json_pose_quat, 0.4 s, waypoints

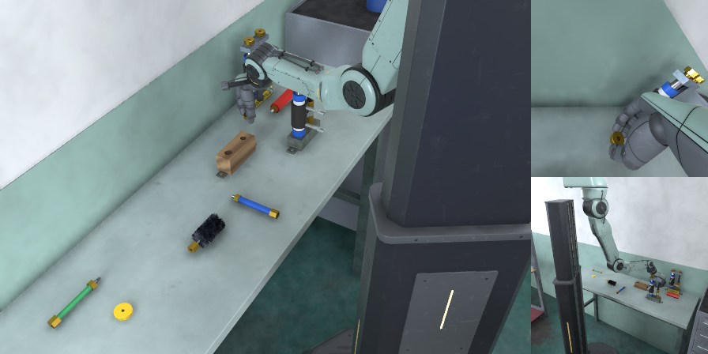R 561 346 47, 0 0 -100, 97 25 0, 21, tips 19 37 148, 30 77 150, 8 78 149, -13 49 71. Base. Camera -738 289 952, 75 1 -66, -1 -100 -3
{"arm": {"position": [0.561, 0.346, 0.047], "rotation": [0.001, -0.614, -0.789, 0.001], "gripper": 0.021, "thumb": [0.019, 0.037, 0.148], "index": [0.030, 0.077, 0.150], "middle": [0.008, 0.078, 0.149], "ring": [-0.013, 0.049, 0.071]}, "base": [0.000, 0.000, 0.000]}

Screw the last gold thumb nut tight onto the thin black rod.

{"arm": {"position": [0.556, 0.324, 0.113], "rotation": [0.000, -0.503, -0.865, -0.001], "gripper": 0.006, "thumb": [0.021, 0.052, 0.144], "index": [0.029, 0.069, 0.148], "middle": [0.008, 0.070, 0.147], "ring": [-0.013, 0.051, 0.068]}}
